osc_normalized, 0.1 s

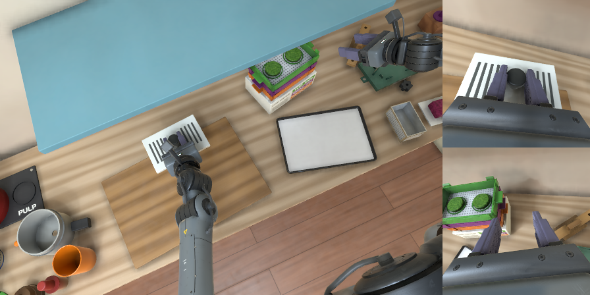R 562 -147 209, 78 24 -58, 29 -96 0, 57. L 543 439 141, 87 6 -49, 6 -100 -1, 33. Base. Camera 162 377 959, 34 -7 -94, -40 -91 -8

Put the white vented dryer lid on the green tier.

[-0.023, -0.057, -0.011, -0.001, 0.003, 0.029, -0.21, 0.030, -0.141, 0.054, 0.000, 0.009, 0.011, 0.53, 0.000, 0.000, 0.000]
